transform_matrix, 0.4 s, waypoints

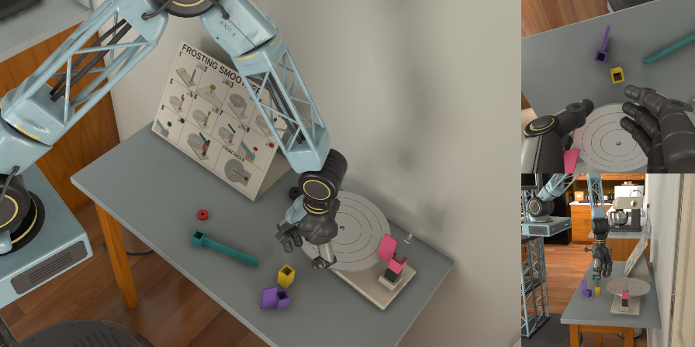R 595 -308 945, 2 0 -100, 10 99 0, 46, tips 0 -36 175, 30 33 178, 0 34 178, -30 33 177. Base. Camera 16 -740 2026, 45 48 -76, 77 -64 6
matrix: -0.995 0.102 0.018 0.595 0.102 0.995 0.001 -0.308 -0.018 0.003 -1.000 0.945; gripper: 0.046; thumb: 0.000 -0.036 0.175; index: 0.030 0.033 0.178; middle: 0.000 0.034 0.178; ring: -0.030 0.033 0.177
base: 0.000 0.000 0.000

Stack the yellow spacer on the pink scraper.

matrix: -0.983 -0.181 -0.019 0.561 -0.182 0.979 0.093 -0.285 0.001 0.095 -0.996 0.891; index: 0.030 0.034 0.178
